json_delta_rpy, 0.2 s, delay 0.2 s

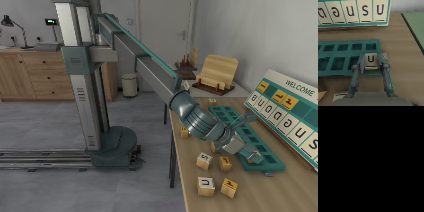R 695 -809 45, 84 0 -55, 0 -100 0, 33. Base. Camera 372 -1203 421, 3 89 -46, 100 -3 1

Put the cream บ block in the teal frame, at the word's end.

{"arm": {"position": {"x": 0.1, "y": -0.2, "z": 0.3}, "grip": 0.50}}
